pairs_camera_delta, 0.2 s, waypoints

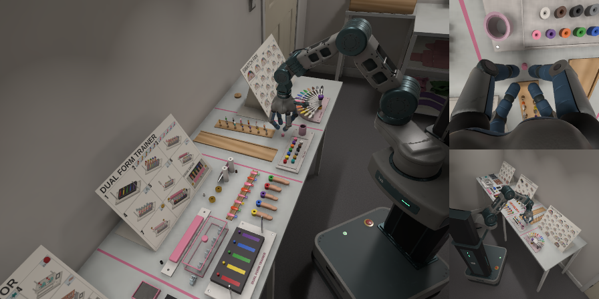R 266 -112 1371, 10 73 68, -96 25 -13, 28, tips 0 -24 157, 24 0 158, 0 23 157, -24 0 157. Base. Camera 1721, -10 -73 -68

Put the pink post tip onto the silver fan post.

position x=+1 y=+5 z=+4 rotation rx=+0.0 ry=-0.1 rz=+0.2 grip=+1 thumb thumb_x=+0 thumb_y=+0 thumb_z=+0 index index_x=+0 index_y=+0 index_z=+0 middle middle_x=+0 middle_y=+1 middle_z=+1 ring ring_x=+0 ring_y=+0 ring_z=+0 | base forward=-1 left=+0 turn_left=+0.0
